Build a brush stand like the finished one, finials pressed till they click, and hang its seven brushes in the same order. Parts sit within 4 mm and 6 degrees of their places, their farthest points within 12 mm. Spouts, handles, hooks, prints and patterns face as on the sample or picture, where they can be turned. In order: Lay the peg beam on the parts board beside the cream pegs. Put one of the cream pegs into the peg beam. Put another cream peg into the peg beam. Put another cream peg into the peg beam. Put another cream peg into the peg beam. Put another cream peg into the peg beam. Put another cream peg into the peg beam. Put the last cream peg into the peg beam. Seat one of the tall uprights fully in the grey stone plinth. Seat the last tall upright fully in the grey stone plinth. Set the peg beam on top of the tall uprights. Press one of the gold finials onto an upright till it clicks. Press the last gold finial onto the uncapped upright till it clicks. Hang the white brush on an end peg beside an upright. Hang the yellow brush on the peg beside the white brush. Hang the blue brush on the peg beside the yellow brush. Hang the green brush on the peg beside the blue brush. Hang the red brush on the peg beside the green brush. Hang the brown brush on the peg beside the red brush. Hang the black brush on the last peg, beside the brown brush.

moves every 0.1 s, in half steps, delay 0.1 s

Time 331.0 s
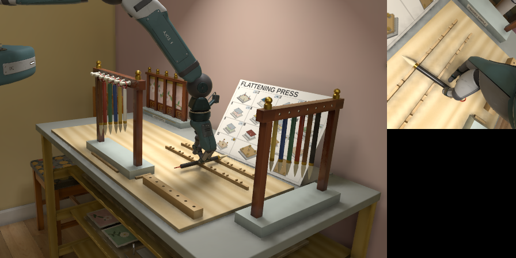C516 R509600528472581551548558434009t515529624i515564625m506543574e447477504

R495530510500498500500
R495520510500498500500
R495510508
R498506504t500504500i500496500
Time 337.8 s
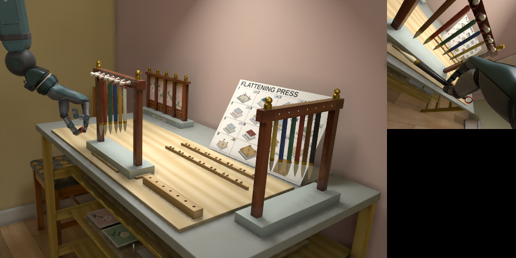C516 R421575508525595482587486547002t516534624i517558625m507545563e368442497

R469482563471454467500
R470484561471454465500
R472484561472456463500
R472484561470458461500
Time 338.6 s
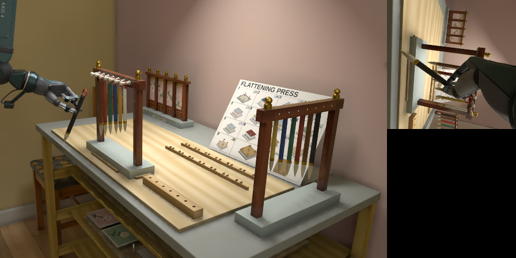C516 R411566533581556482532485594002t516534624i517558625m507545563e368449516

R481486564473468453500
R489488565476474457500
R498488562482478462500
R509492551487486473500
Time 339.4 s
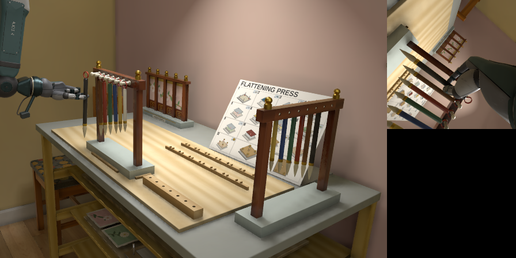C516 R412561554599514497503501600002t516534624i517558625m507545563e366461531

R504500504
hold
hold
hold
R498484498
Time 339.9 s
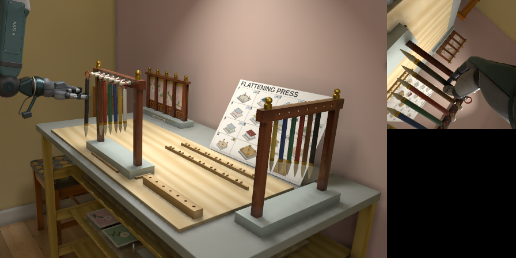C516 R413561555599514497503501600002t516534624i517558625m507545563e366461531

R497472492502500498500
R494482463505506494500
R494502437509512489500
R501514436509512489500
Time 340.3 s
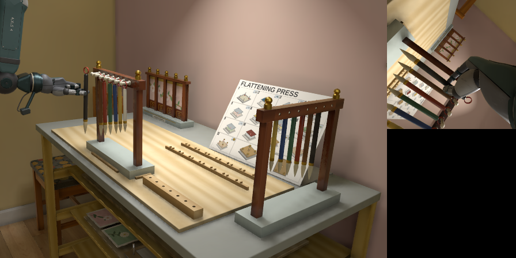C516 R412557552599512496504499600002t516534624i517558625m507545563e366459529

R509514451505510490500
R513510469503508494500
R512506485
R509502493
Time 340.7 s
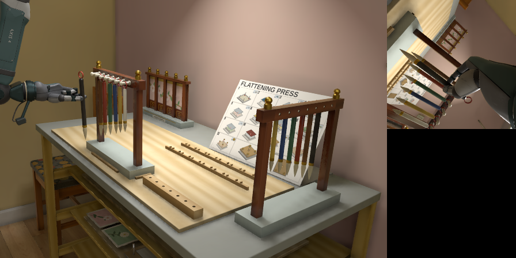C516 R413560541599507489511494599002t516534624i517558625m507545563e372466526

R504500496500502500500
hold
hold
hold
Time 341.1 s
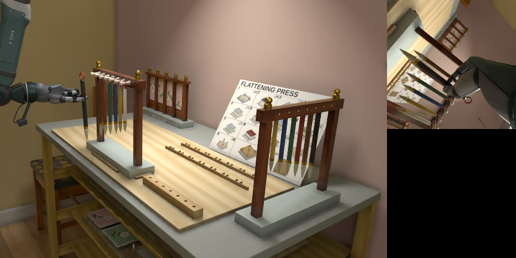C516 R414560540599506488513494599002t516534624i517558625m507545563e372467525

B496500500
B484500500
B468500500
B454500499
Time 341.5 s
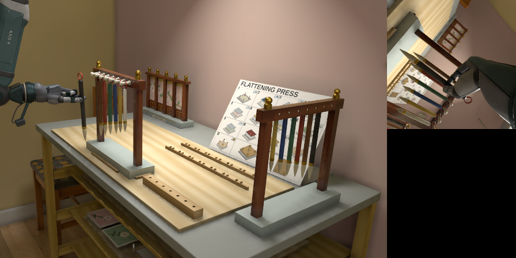C516 R411561541599507488512494599002t516534624i517558625m507545563e370467526

B447500498
B448500498
R502500500500500500500 B456500499
B471500499
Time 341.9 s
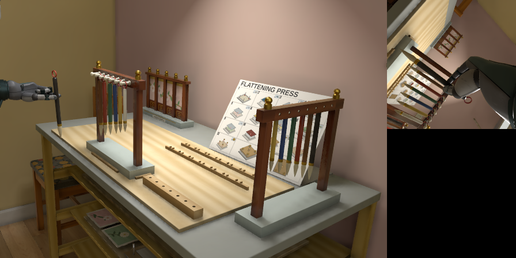C516 R389560544599506488512494599002t516534624i517558625m507545563e350467529

hold
hold
hold
hold
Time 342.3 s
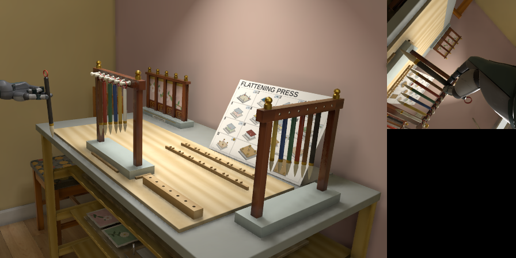C516 R385560544599507488513494599002t516534624i517558625m507545563e343467529

hold
hold
hold
hold
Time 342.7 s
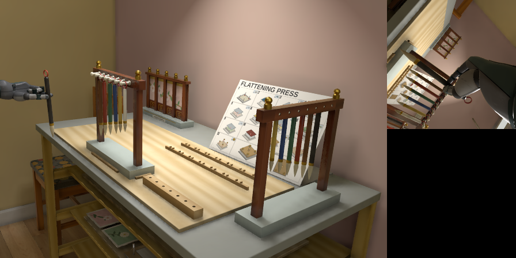C516 R385560544599506488512494599002t516534624i517558625m507545563e343467529

hold
hold
R502500500
R514500505
R531500511498502502500
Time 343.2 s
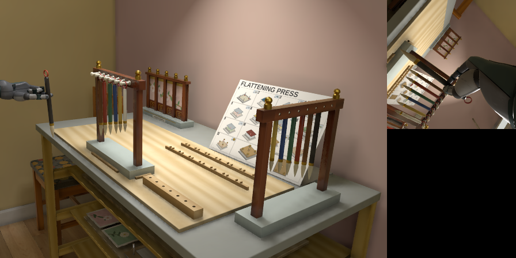C516 R385560544599506488512494599002t516534624i517558625m507545563e343467529

R560500520494502503500
R584502529491504505500
R591502531491504505500
R585502531493502505500
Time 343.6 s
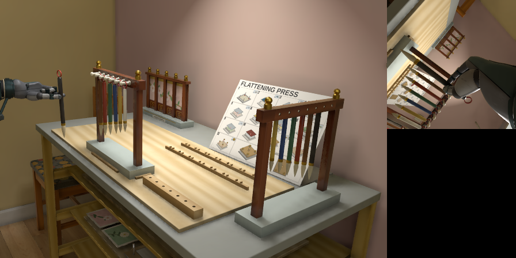C516 R396560548599508486514498599002t516534624i517558625m507545563e343464528

R568500525495502506500
R548500519496502504500
R529500511
R515500508498500502500
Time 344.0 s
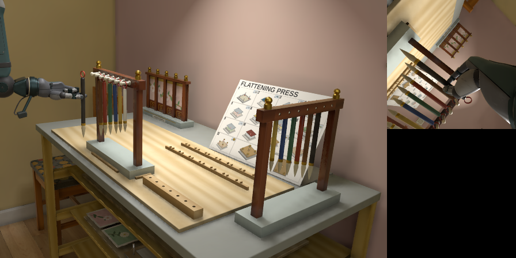C516 R411561553598510484515502599002t516534624i517558625m507545563e343463526

hold
R502498502
R500500500
hold
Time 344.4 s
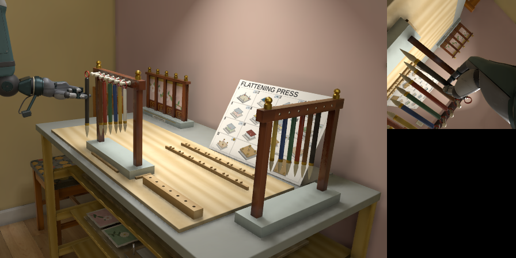C516 R413561554598510484516503599002t516534624i517558625m507545563e343463526

Rt502511497i501491497
hold
R500498500
R500486500
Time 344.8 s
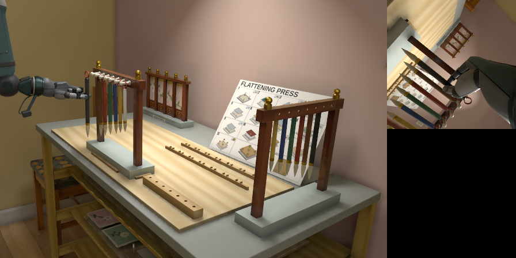C516 R413561554598510484516503599002t517534624i516558625m507545563e343463526

R499472494
R494470463500506500500
R489474427500512498500
R494486397500518498500
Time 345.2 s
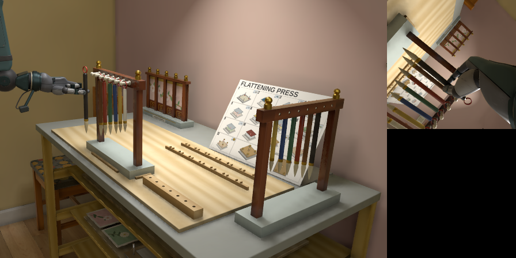C516 R412556550598510482518503598002t517535624i516558625m507545563e342459525

R504496382500522500500
R511502376500524500500
R515504377500524500500
R515506377500524500500
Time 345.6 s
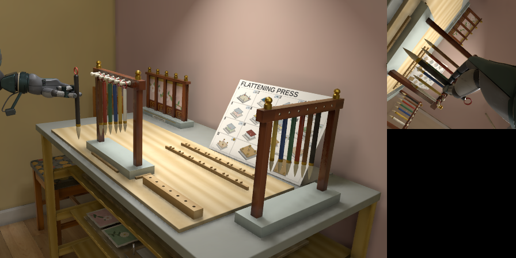C516 R413555526594510467532503595002t517535624i516558625m507545563e345457514

R516506379500524502500
R513506391498522502500t500510497
R511506409498518500500
R509504433500514500500
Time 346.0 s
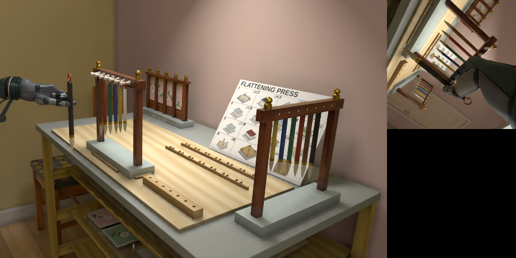C516 R415556503587510453547504588002t517535624i516558625m507545563e349457502

R507504452500510500500
R503502468500506500500
R502500480500504500500
R501500490
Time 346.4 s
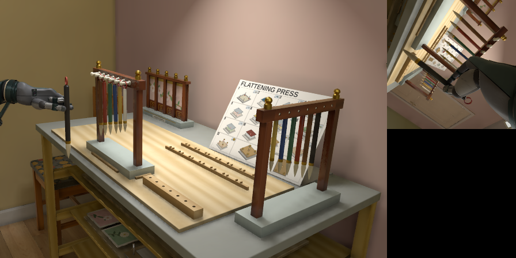C516 R416557494584510447553504585002t516535624i516558625m507545563e350458496

R500500496
R500500498
hold
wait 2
B500500503
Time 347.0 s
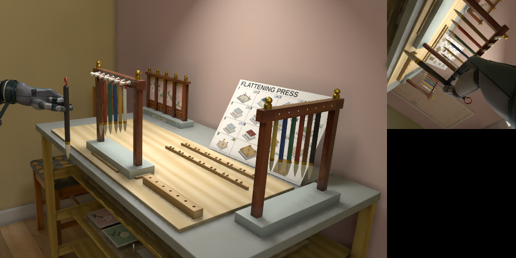C516 R417557493584510447553504585002t516535624i516558625m507545563e350458495

B498500511
B495500524
B493500538
R498498504 B491500549
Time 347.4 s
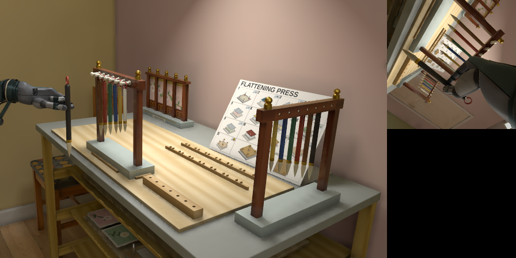C516 R415557500586511450549504587002t516535624i516558625m507545563e349458498

B490499559
B488499567
B487499574
B486499577
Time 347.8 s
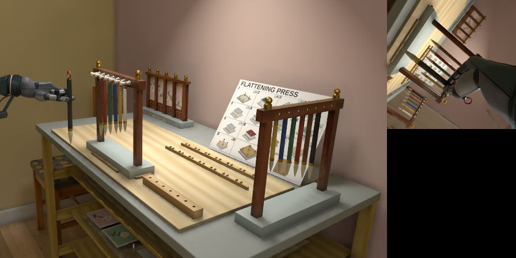C516 R407557528594511467533504594002t516535624i516558625m507545563e342458513

B485499580
R500500502 B485499580
B486499578
B487499573
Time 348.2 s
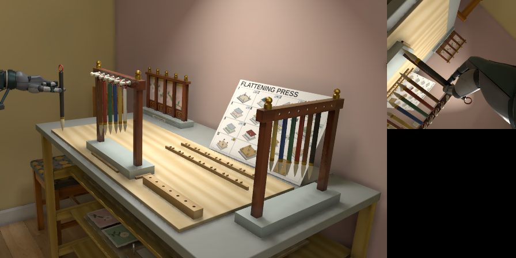C516 R388557561599510489511504599002t516535624i516558625m507545563e329458532

B488499567
R500500498 B489499558
B491499549
B493500537
